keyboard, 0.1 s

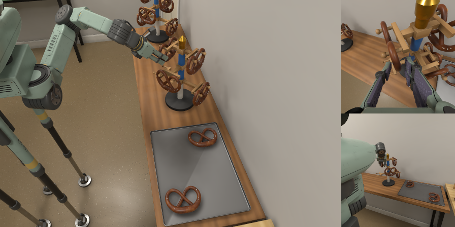R -48 599 869, 54 72 44, 55 10 -83, 33. Base. Camera 871, 0 74 67, 100 0 0

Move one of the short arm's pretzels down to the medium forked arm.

> x24
